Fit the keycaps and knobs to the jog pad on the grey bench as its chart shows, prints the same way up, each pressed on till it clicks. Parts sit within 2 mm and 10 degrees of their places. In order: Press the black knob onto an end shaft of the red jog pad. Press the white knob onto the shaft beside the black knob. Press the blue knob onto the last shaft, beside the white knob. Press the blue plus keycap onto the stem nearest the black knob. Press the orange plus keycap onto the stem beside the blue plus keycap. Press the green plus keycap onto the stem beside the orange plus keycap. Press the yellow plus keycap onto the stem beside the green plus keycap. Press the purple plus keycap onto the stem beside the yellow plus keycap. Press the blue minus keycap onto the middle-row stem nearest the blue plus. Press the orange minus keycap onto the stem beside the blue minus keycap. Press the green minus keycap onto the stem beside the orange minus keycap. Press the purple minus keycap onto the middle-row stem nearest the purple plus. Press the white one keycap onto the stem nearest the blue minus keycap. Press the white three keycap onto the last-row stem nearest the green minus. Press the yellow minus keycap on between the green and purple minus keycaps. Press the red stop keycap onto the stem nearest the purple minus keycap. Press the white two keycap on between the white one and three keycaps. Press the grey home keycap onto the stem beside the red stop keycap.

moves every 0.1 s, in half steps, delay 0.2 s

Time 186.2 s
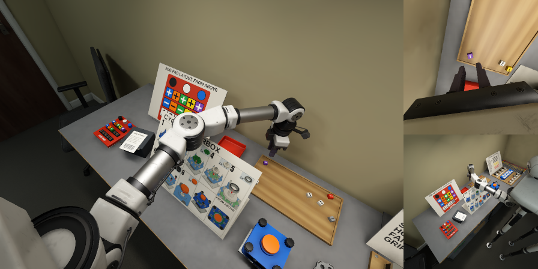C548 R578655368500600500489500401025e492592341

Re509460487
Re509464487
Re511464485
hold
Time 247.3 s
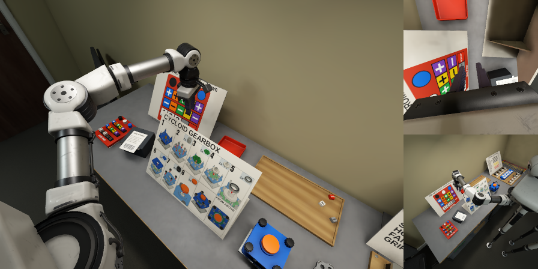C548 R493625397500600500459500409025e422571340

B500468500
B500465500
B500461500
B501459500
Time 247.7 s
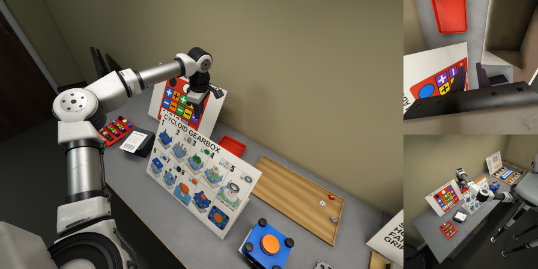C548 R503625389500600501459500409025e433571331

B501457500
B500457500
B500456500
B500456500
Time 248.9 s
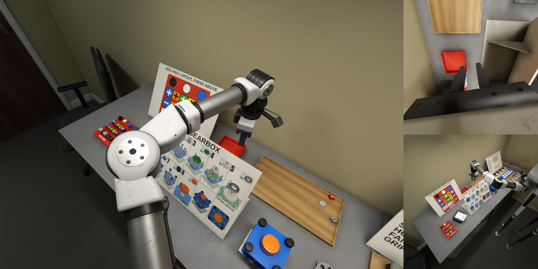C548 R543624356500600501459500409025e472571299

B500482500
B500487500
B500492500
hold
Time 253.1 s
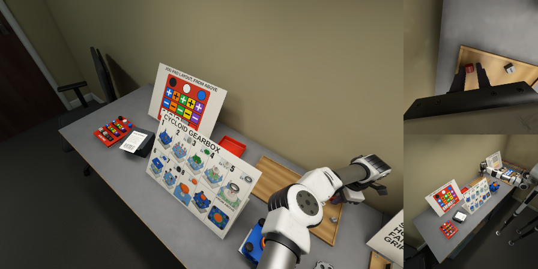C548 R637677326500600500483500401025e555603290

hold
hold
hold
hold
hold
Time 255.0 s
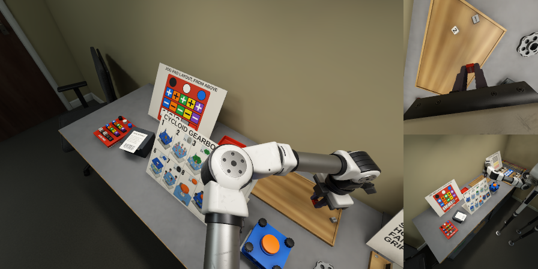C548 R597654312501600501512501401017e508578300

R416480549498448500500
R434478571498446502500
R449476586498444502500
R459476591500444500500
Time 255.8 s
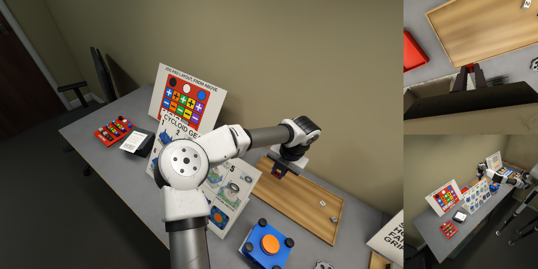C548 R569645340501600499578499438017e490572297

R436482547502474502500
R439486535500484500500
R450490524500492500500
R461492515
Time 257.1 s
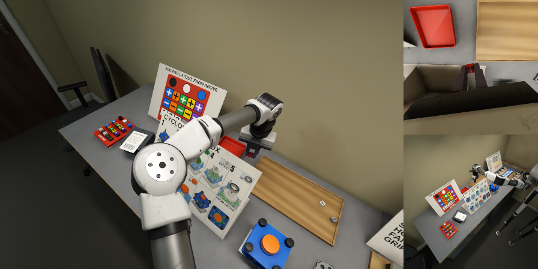C548 R550640353500600500590500457017e481572294

B500510500
B500517500
B500522500
B500527500
B500531500
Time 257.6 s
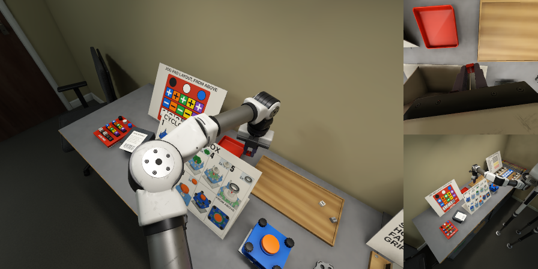C548 R546640356500600500590500457017e476572298

B500535500
B500538500
B500540500
B500542500
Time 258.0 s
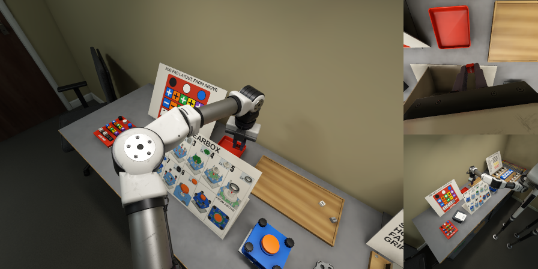C548 R536640365500600500590500457017e465572307

B500543500
B500543500
B499543500
R500500500 B499542500
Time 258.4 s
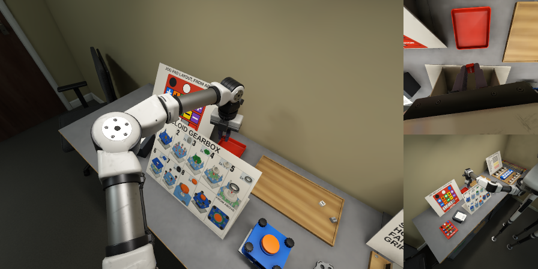C548 R522640376500600500590500457017e451572319

B500540501
B500537501
B500533500
B500529500
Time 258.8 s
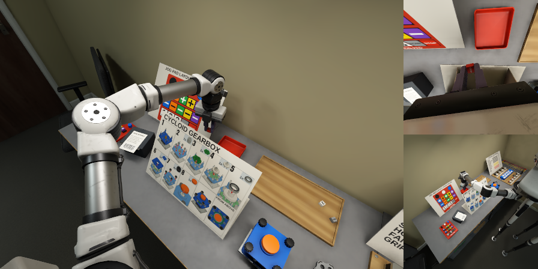C548 R508640387500600500591500458017e438572330

B500525500
B500521500
B500515500
B500509500
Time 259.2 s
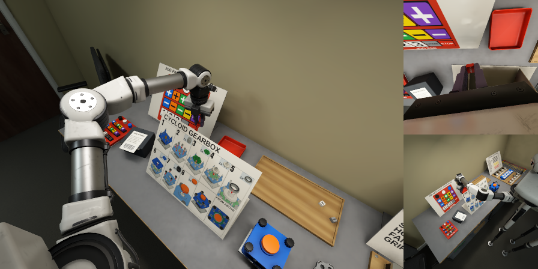C548 R499640395500600500591500458017e429572337

hold
hold
hold
hold
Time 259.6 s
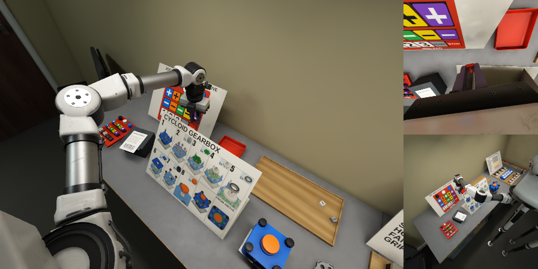C548 R497640397500600500591500458017e428572338

hold
R482482503e486498495
R459462505500498500500e469502489
R431442515500492500500e459496483
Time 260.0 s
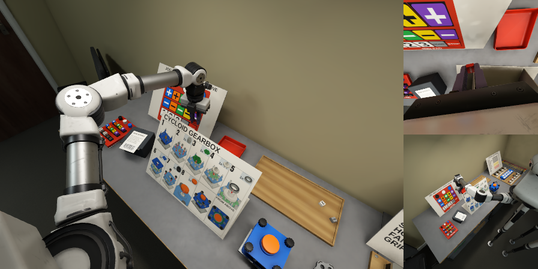C548 R496639397500600500590500457017e427572338

R414432525500486500500
R403440536500474500500
R398456544498462500500
R394480544498454502500
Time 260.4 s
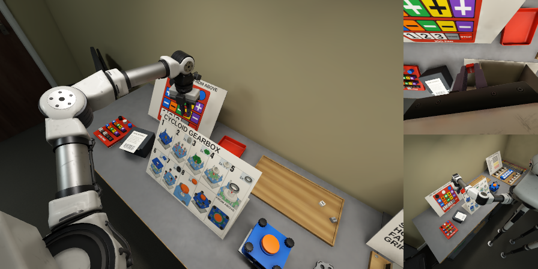C548 R481627401500600501593500464017e419569333

R393498538500452502500
R390510525500454500500
R384518515500456500500
R381524503500458500500
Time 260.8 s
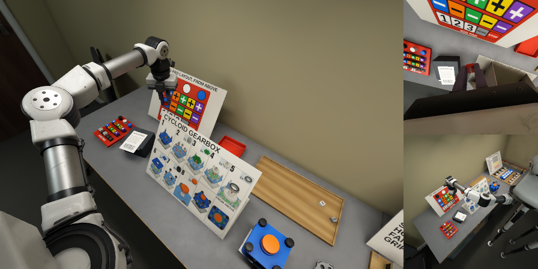C548 R459623410500600500600500497017e413569330

R382528495500458502500
R383534489500460502500
R385540487500462500500
R387544483500460500500
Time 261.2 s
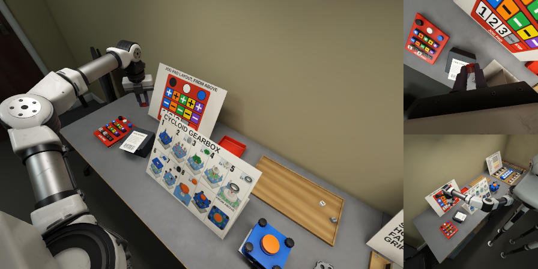C548 R434629410500600500596500528017e402571324

R391548481500460500500
R397556480500458502500
R403564480500458502500
R415572479500462500500
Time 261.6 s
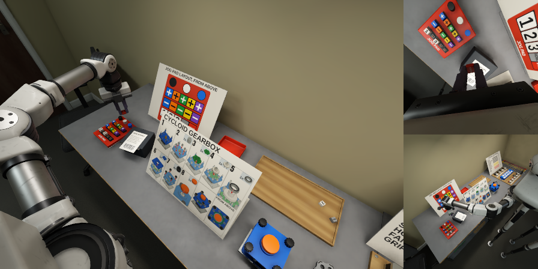C548 R411638406500600500584500554017e392575317

R429578480500468500500
R449576486500480500500
R465572491500488500500
R482560495
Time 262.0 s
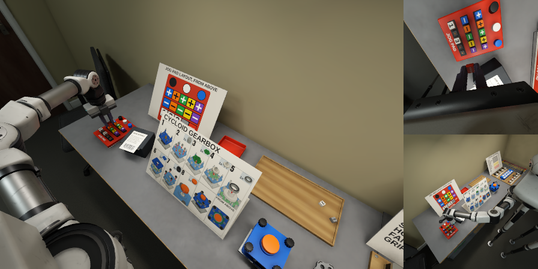C548 R394654402500600500567500574017e386583313

R492546497
R500530500
R500516500
R500508500
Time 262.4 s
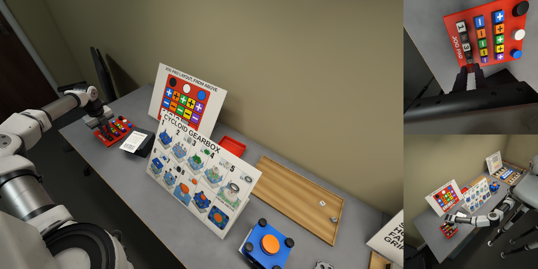C548 R390665401500600500564500576017e385588313

hold
hold
hold
hold
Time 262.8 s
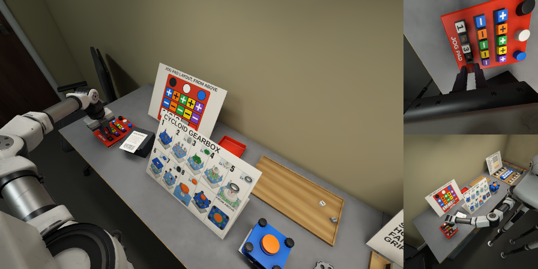C548 R390667401500600500565500576017e385588313

R500508498
R500516498
R500518500
R500514502
R500514500
R500516500
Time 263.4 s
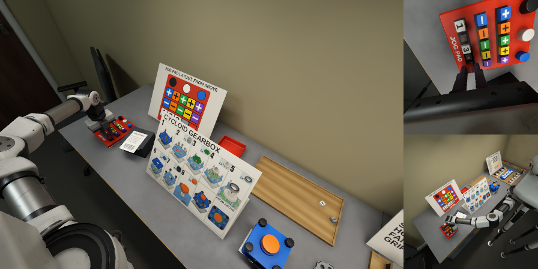C548 R390670401500600500565500576017e385590313

R500520500
R500522500
R500524500
R500520500
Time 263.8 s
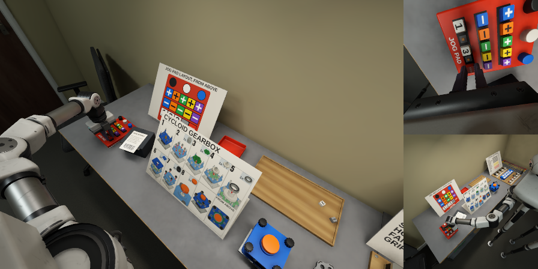C548 R390672401500600500565500576017e385591314

R500508500
R500496500
R500492500
hold
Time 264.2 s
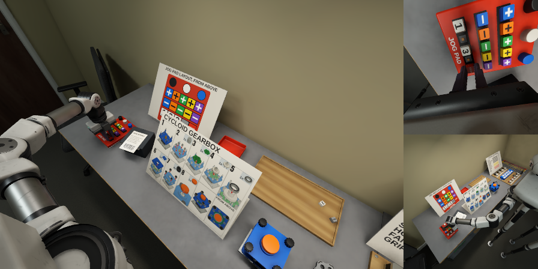C548 R390672401500600500565500576017e385591313

hold
hold
hold
R500498500
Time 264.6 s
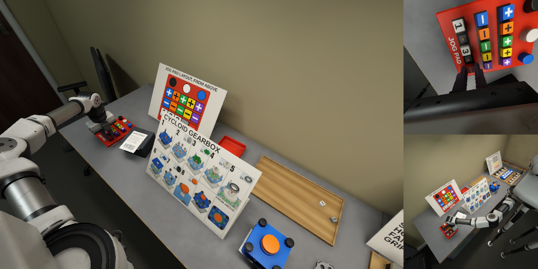C548 R390672401500600500565500576017e385591313

R500500500500500500510
R500500500500500500508
hold
hold
R500496500
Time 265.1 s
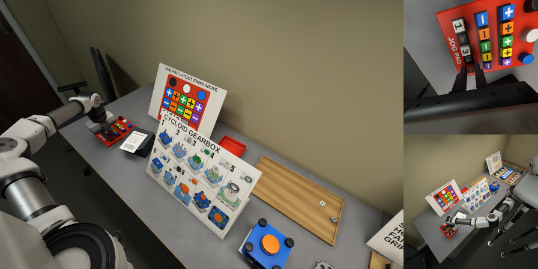C548 R390672401500600500565500576027e385591313

R502474500
R506446504
R522424520502508502500
R543418538502518504500
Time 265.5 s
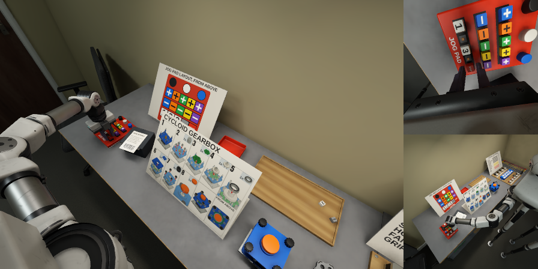C548 R390668401500600500565500576025e385588313

R562424551504532504500
R570434554506542504500
R574442550508550505500
R579448546510552505500
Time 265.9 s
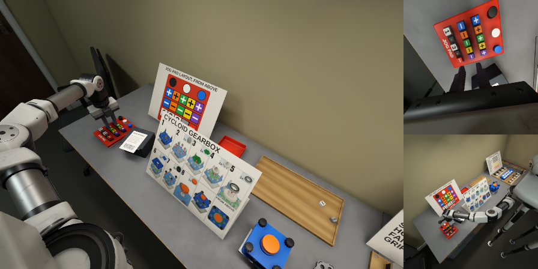C548 R400652410498600502577500564025e393581320

R583454541510554505500
R589458537510554503500
R594460530508552503500
R596462524510550501500
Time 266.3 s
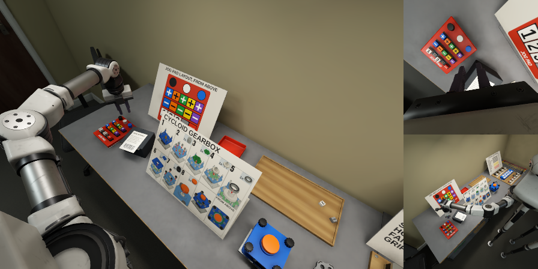C548 R417641419497600509595500531025e400578325

R601468514510550501500
R604472504510550499500
R605476494508548499500
R605480486508548497500
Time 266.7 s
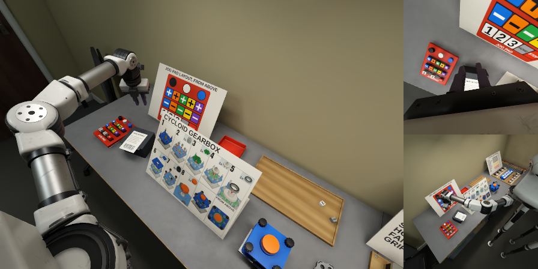C548 R438634423501599516600501493025e406575329

R608484476508546497500
R607488468508544497500
R607490462506544496500
R606494458506544494500
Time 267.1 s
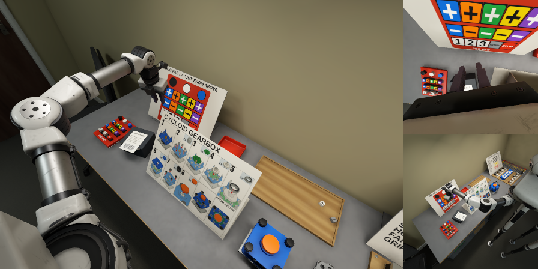C548 R461630419509597521592500460025e408574330

R606498452506542494500
R604500450504540494500
R605500446504538494500
R605504442504534494500
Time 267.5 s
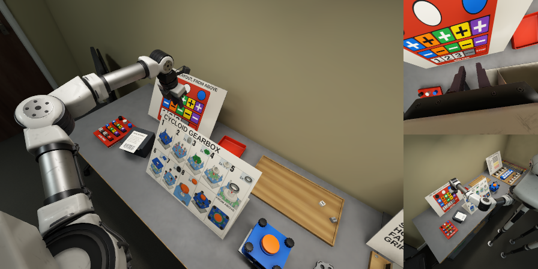C548 R484629410518596521574501433025e411574331

R605506436502530494500
R608508434502528496500
R608510432502522496500
R610512430502518496500
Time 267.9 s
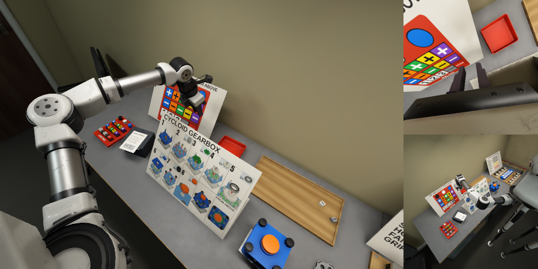C548 R506630397526595518556500417025e417575335

R610514428500514498500
R610516428500510498500
R610518428
R610518428
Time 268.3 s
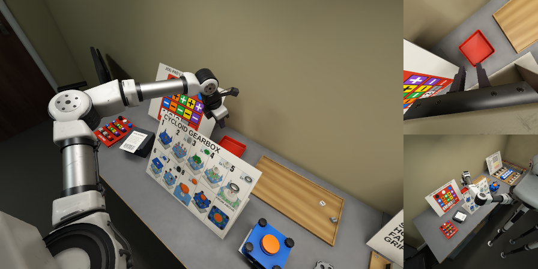C548 R529632382530594516545500411025e429575339

R610520428
R610522426
R610522428
R610524430
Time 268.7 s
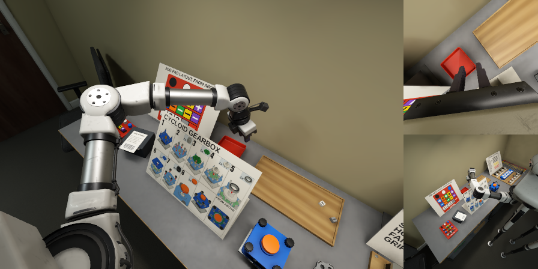C548 R552637367531594515544500410025e447574343

R610524430500500500500
R610526430
R610528430
R610530430
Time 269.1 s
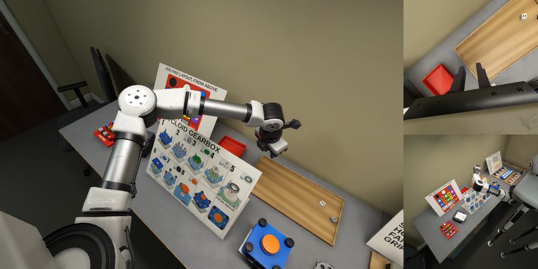C548 R575642352530594515544500410025e470575342

R610532432
R608532432500500500500
R608536434
R605536438
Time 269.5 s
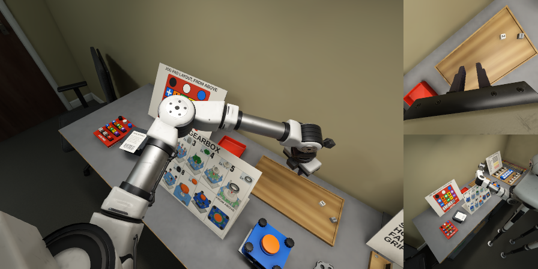C548 R599648337530594515544500410025e494581335

R593536445
R578536454
R551532470
R527530486
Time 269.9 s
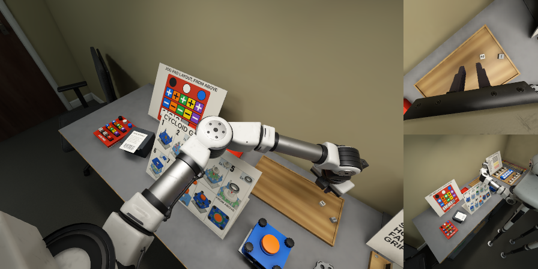C548 R620655324530594515544500410025e514589324

R508524499
R502516500
R500508500
hold
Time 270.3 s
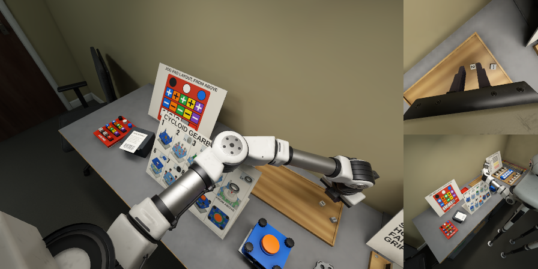C548 R625661321531594516544500410025e517592321

hold
hold
Re500490498
Re507472491
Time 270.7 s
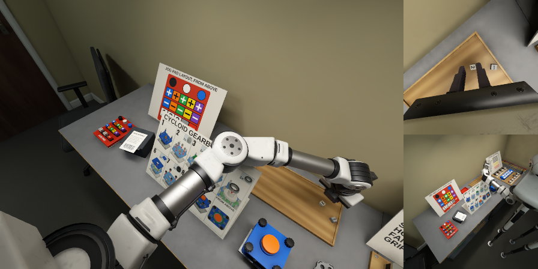C548 R625662321531594516544500410025e517593321

R500500498e507458485
Re510456481
Re510458479
Re512462477
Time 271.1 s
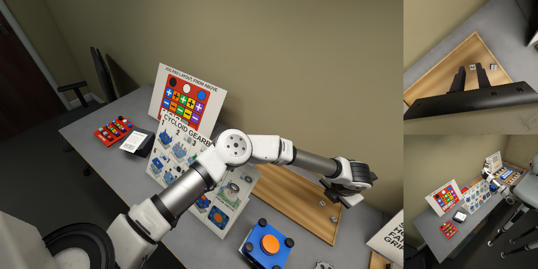C548 R625662321531594516544500410025e519585318

hold
hold
Re504496496
hold
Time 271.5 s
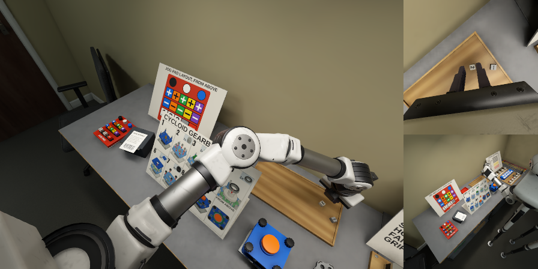C548 R625662321531594516544500410025e520580315

hold
R500520500498502500500
R498544500
R498558500
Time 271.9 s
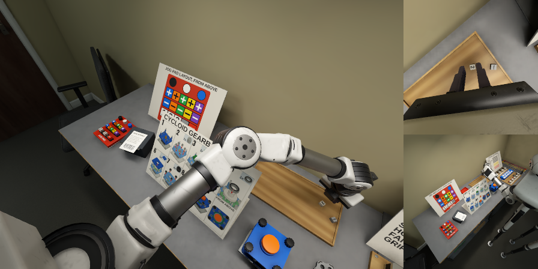C548 R625663321531594515544500410025e520581315

R498556498500502500500
R500542498
R500530500
R500520500
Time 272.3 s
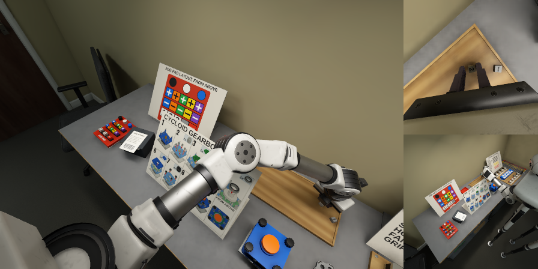C548 R625674321531594514543499410025e522587315

R500514500
R500508500
R500506500
hold
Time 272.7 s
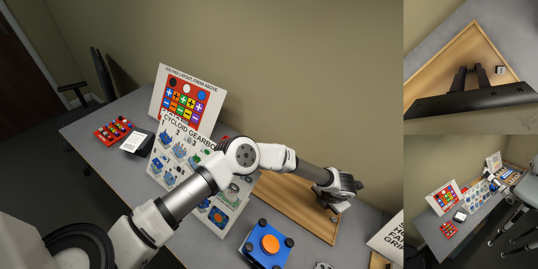C548 R625676321531594514543499410025e522588315

R500506500500500502484
hold
hold
hold
R500506498
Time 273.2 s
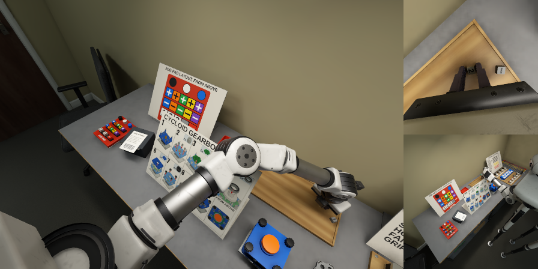C548 R625677321531594515543500410018e522588315

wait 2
R500480498
R494452502
R470422522500498500500e460450529
R441410539500496500500e432444551
